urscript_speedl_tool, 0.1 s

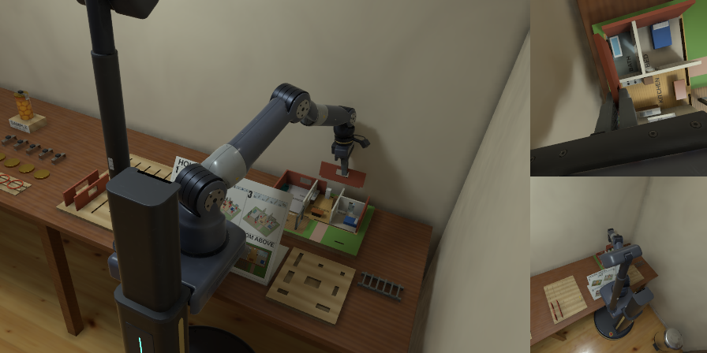R 374 914 1366, 18 98 -8, -37 0 -93, 5. Base. Camera 1062, 5 57 82, 100 -8 0

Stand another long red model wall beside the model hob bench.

speedl(in_tool([0.070, -0.026, 0.055, -0.08, -0.02, 0.11]), a=5)
rq_move(254)
set_base([0.000, 0.000, 0.00])
